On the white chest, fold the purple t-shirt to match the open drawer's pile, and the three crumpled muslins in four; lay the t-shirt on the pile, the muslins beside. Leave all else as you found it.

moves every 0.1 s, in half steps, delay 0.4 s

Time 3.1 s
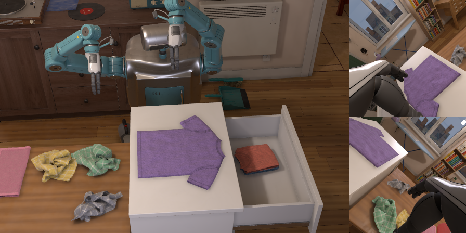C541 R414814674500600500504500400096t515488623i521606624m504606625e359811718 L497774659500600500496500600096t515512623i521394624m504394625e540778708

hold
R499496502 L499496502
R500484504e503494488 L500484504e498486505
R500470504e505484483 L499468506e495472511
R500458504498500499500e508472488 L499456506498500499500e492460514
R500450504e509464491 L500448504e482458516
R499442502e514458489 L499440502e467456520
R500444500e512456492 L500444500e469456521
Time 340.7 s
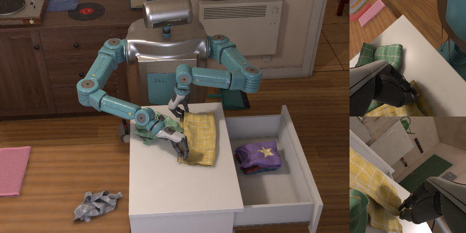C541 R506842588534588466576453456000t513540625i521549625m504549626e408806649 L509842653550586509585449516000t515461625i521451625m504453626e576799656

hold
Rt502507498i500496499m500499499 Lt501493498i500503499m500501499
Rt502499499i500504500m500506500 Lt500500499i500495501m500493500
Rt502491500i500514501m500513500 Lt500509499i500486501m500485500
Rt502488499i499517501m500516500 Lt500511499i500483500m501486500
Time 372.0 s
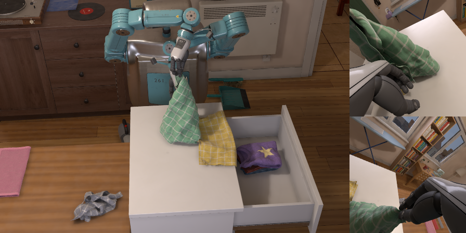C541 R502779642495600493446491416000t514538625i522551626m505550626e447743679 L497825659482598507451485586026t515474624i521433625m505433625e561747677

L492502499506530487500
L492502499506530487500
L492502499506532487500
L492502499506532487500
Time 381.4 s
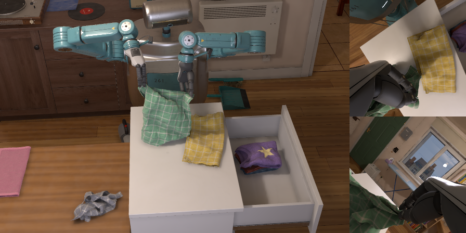C541 R466780626508593463521462410000t515538625i522551626m505550626e386760677 L513797628515549414536416459000t515462625i522450625m504452626e579762670

L502494495498508495500
hold
hold
hold
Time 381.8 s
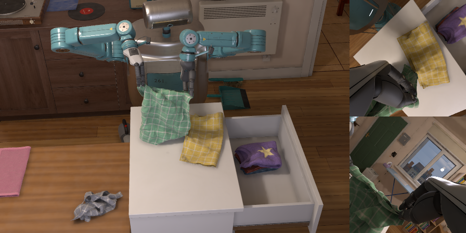C541 R465780628511590458523457413000t515538625i522551626m505550626e382761678 L513793624505545411521412457000t514461625i522450625m504452626e579762671

L500500500
hold
R498498504 L498500499
R494494519502504501500 L487500499499504497500
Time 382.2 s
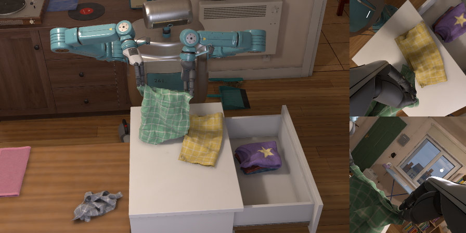C541 R465780628511590458523456413000t515538625i522551626m505550626e382762679 L514793624504545411519412457000t514461625i521450625m504452626e579762671

R487490534502508501500e497482521 L477500498499506493500
R482486545504510502500 L469502497500510491500
R480486546504512502500 L466502493499514488500
R482492527502512501500 L473504488499514488500
R483500503500512500500e502502496 L482506481498512490500
R486512478497512501500e503514479 L491510472499508493500
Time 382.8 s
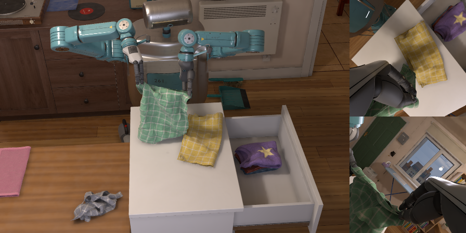C541 R464779631510590458520457412000t515538625i522551626m505550626e382760680 L511793623503544410516411457000t514461625i521451625m504452626e577761670

R488520458496510500500 L497512463498506495500
R490526443494510499500 L500514456498506495500
R490528439494510499500 L499514453498506495500
R490530443494508499500 L499514453497506497500
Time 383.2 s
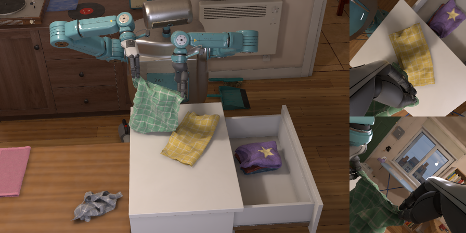C541 R460777637506591459514458410000t515538625i522551626m505550626e381758683 L505793622499544410506410456000t514461625i521451625m504452626e571761668

R491528446496508500500 L499514458497504497500
R490528449496506500500 L497516462497502497500
R492530450497506501500 L497516462497500497500
R491530452497506501500e504514486 L497516462498500495500
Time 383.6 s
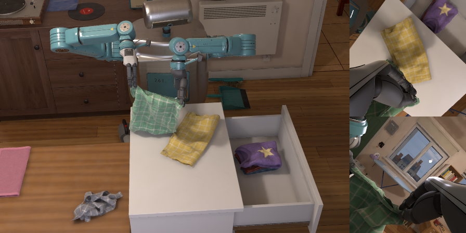C541 R457782626503589455506455411000t515538625i522551626m505550626e382762678 L504796613496543410499410457000t514461625i521451625m504452626e568763665

R493530453497506501500e504514486 L497518462e482506492
R493532453496504500500e507514485 L497518462497500497500
R494534454498504499500e505518483 L497518463497500497500
R494534456498506499500 L496520465497502497500
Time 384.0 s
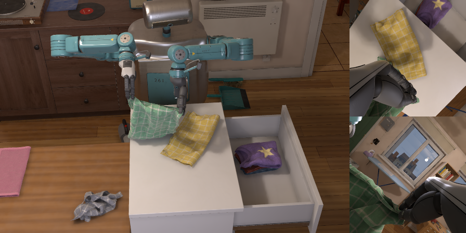C541 R455788616500588453502453412000t515538625i522551626m505550626e382767674 L504799604495541409496409459000t514461625i521451625m504452626e566766662

R492536455497506501500 L497522463497502497500
R493536457497504501500 L497524463
R492538459497502501500 L498526466
R492538459496502500500 L497530468
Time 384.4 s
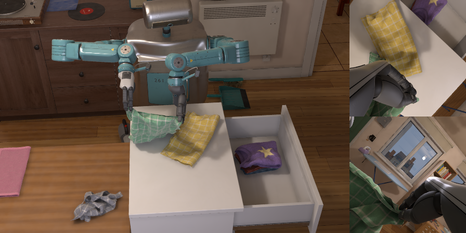C541 R454795606499587451498451413000t515538625i522551626m505550626e384769670 L503803596497540408493409460000t514461625i521451625m504452626e561768660

R492540459496504500500 L497532468
R493542462e509520484 L497534468497500501500
R493544462498504499500e506518487 L497534468
R492544464e508520486 L497536468
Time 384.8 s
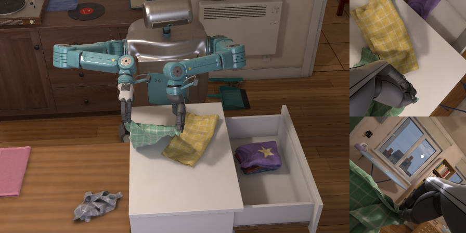C541 R452802597497587450496450413000t515538625i522551626m505550626e385774667 L502808588497539408491408461000t514461625i521451625m504452626e558772658

R492546464497502501500e509524484 L497536468
R494544464497502501500e507524484 L496536470498500499500
R493544466e510524487 L498538471
R492548468 L498542471
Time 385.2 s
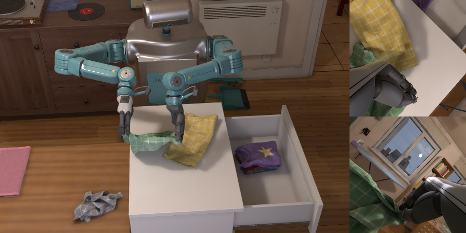C541 R451811589496586448493448415000t515538625i522551626m505550626e386779663 L501815582497538408491408462000t514461625i521451625m504452626e555777656

R492548468 L498542471
R493548471 L497544472
R494546473 L498544475
R495540478 L498536479
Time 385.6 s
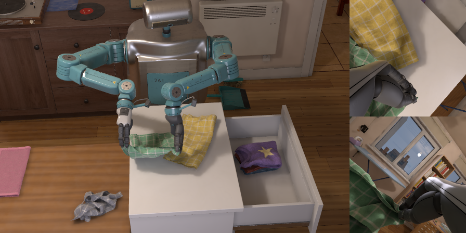C541 R450820582495585448492447415000t515538625i522551626m505550626e388784660 L500823575497538407491408463000t514461625i521451625m504452626e551782654

R497530483 L500526485
L501514492
hold
hold
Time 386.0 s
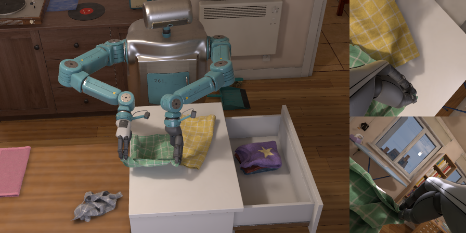C541 R449828576495585448492447415000t515538625i522551626m505550626e390789658 L499831570497538407491408463000t514461625i521451625m504452626e546789652

R498502499
hold
R498504495e505496498 L502502496502498501500
R498506490502500501500e505496498 L501506492504498502500
R498508486504500500500e509500495 L500508489504500500500
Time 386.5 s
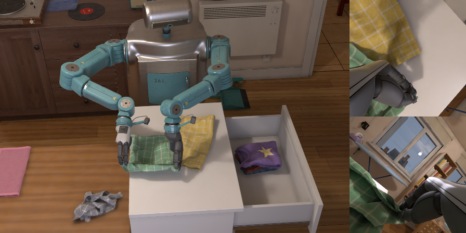C541 R448833573495585447492447416000t515538625i522551626m505550626e391792657 L499835567497538407491408463000t514461625i521451625m504452626e545791652

R497512483e506502496 L499512487504500500500
R497512481504500500500 L498512484506500501500
R497512483504500500500 L498512484506500501500
R497514483504500500500 L500512485506500501500
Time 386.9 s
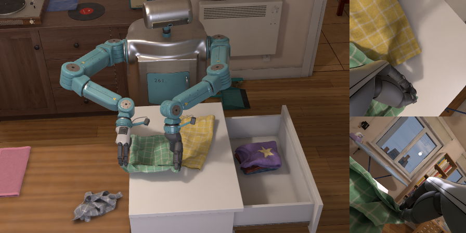C541 R448834572495585448492447415000t515538625i522551626m505550626e391791657 L499836566497539408492408462000t514461625i521451625m504452626e543792652

R497512483504500500500 L499514487506498501500
R498510486504500500500 L499510488
R495508491 L500508491503500499500
R497504497502500501500
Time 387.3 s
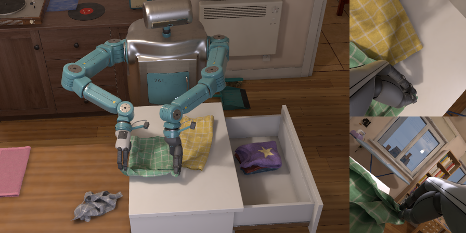C541 R448837569495587451492450414000t515538625i522551626m505550626e393792655 L499839563497542409491410458000t514461625i521451625m504452626e537795652

hold
hold
R498500499t501509497i499495498 L500496500m500502499
Rt501503499i499501500m499503500 L500494500t501497499i500499500m500497500
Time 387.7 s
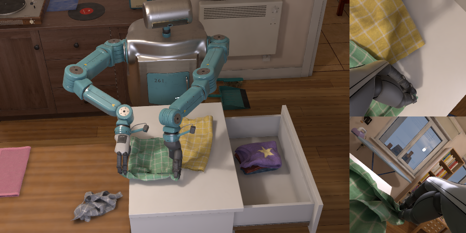C541 R448839567496588453492453412000t515538625i522551626m505550626e394793655 L498841561497545411492411455000t514461625i521451625m504452626e528798654

Rt500494499i499510500m499512500 Lt501506499i500489501m500487500
Rt500489499i499512499m500516500 Lt501510499i500484500m500485499
Rt500488499i500516500 Lt501511500i500483501m500486500
Rt500493500i500508500 Lt500507500i500492500m500493500
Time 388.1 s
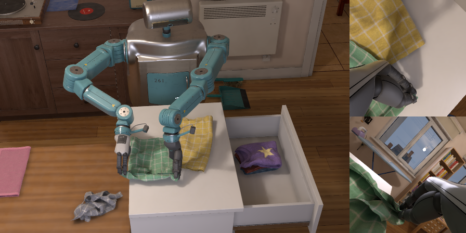C541 R448839566495588453492453412000t515538625i522551626m505550626e395793654 L498841561497546411491411455000t514461625i521451625m504452626e527798654

hold
hold
hold
hold
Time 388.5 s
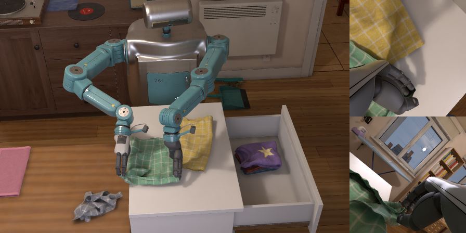C541 R447839566495588453492453412022t515529624i521566626m504565626e395793654 L499841561497546411491411455020t515470624i521434626m504436625e527798654

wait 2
R500498500
R501494498503500499500 L500498496494500499500
R501488498 L498498490487500499500
R502478496504500500500 L498498484482500501500
R500472496509500500500 L496498479478500499500
R499468497512500499500 L499496473477500498500e512516499
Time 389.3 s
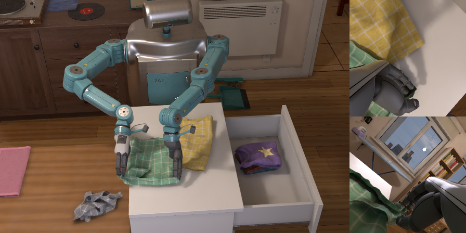C541 R447839566495588453492453412024t515527625i521567626m504566626e395793654 L498841561497546411491411455022t515472624i521434626m504435626e527798654

R501470498512500499500 L497496472478500499500
R499470497511500500500 L500494480485500500500
R501472498509500500500 L500488491
R500472500510500498500e508478501 L499482497
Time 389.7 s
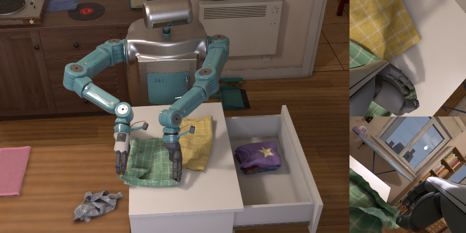C541 R447835566496590457491457410024t515527625i521567626m504566626e395791655 L498840558498535406491407466022t515472624i521434626m504435626e531798653

R499474502510500498500e508478501 L499478502
R497474501509500500500 L500472504
R500476500509500500500 L501470503502500501500
R500476500509500500500 L503468503
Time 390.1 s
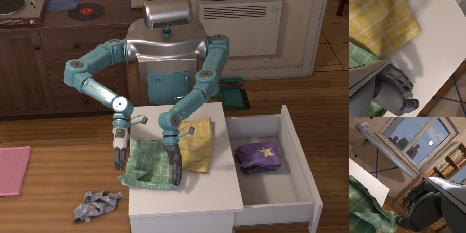C541 R447829566496593464491464407024t515527625i521567626m504566626e397787655 L498838554498524403490403476022t515472624i521434626m504435626e531800653

R499478502509500500500 L501464507502500501500
R500480504507500499500 L503468508503500499500
R501486503504500500500 L502476505
L501488503
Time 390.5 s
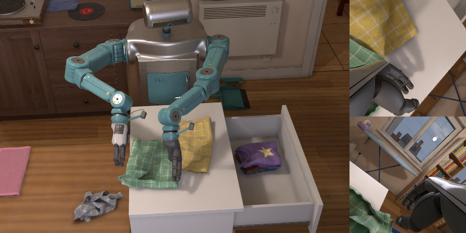C541 R447824566497596470491470405024t515527625i521567626m504566626e398783655 L498832554498525403490403476022t515472624i521434626m504435626e532797653

R500498500
L500500500
hold
hold
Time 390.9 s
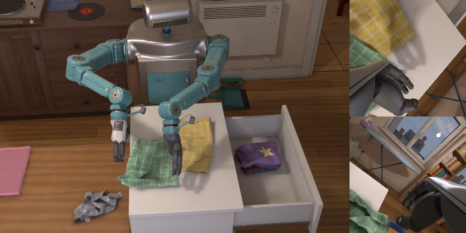C541 R447820567498597475491475403024t515527625i521567626m504566626e399781655 L498826555498526403490404474022t515472624i521434626m504435626e533793653

R497502501498498499500t500496500i500504500m500504500 L500498504502494505500t500504500i500497500m500496500
R494502499496494498500 L502494510502488510500
R488502501494488499500 L503490512504482515500
R487502501491484500500 L506488516504476519500
R485502500491482500500 L505486518505472522500
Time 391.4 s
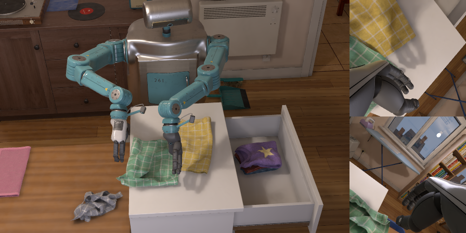C541 R447819567497597476491475403024t515527625i521567626m504566626e399781655 L498825556498526403490404474022t515472624i521434626m504435626e533793653

R485502500492484499500 L505488518505472522500
R486502502492484499500 L503490517505472522500
R486502502489482500500 L502490514505472522500
R487504501489482500500 L502490514505474522500
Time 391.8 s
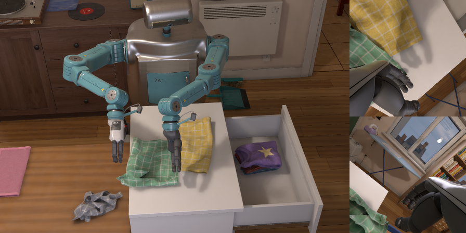C541 R446820567500596471498471404032t515523625i521570626m504570626e395782657 L499824558507529404504404471029t515476624i521431626m504431626e534792653

R485506500492484499500e476506514 L502492514505474522500
R487504501492484499500 L503492512505472522500
R487504501492484499500 L501494512506472520500
R487506501493484497500 L497494512504472519500
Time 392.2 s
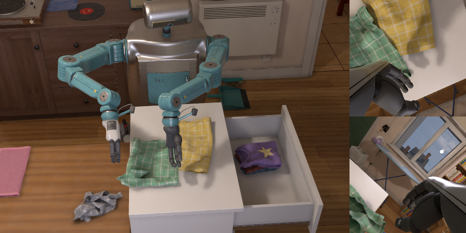C541 R443820567504594465510465407032t515523625i521571626m504570626e388785660 L501821562521535409525408471030t515476624i521431626m504431626e534790653

R487506501493486497500 L499496513504470519500
R487506501491486496500 L500496511506470520500
R487508501491486496500 L500496511506472520500
R486510502493486497500 L500496511504472519500
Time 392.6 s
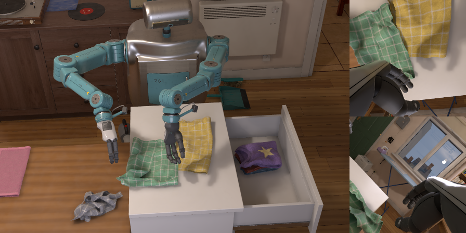C541 R440821567509591460521459411032t515523625i521571626m504570626e383787663 L502820565532543416545414474030t515476624i521431626m504431626e534789654

R488510503493486497500 L500496511504470519500
R488510503493486497500 L502496510506470520500
R486512502493486497500 L500496509506472520500
R488512501493486497500 L499496506504472519500
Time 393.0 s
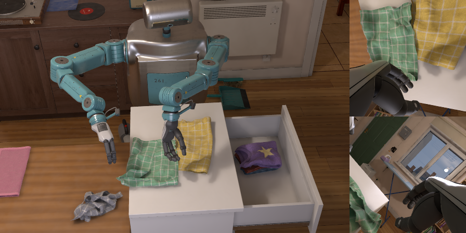C541 R438822567515589456528454416032t515523625i521571626m504570626e379790666 L502820567542550424560422481030t515476624i521431626m504431626e531788654

R490512502493486497500 L500496504505472518500
R490512502493486497500 L500496504506472520500
R488512501493486497500 L500498504504472519500e468492512
R491512500493488497500 L500498500504472521500
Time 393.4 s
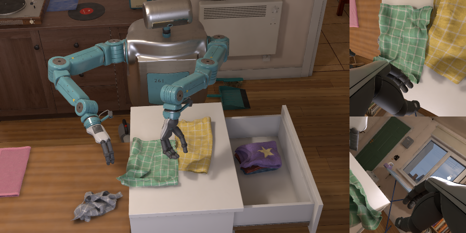C541 R435824567522585453536448422032t515523625i521571626m504570626e376792669 L502819570549561438575434494030t515476624i521431626m504431626e530787655

R493510501494488495500 L499500497501474522500e524500491
R493512501495488496500 L500500496499476526500
R493512501495488498500 L503502497499480526500
R497506503496492498500 L503500499499488517500
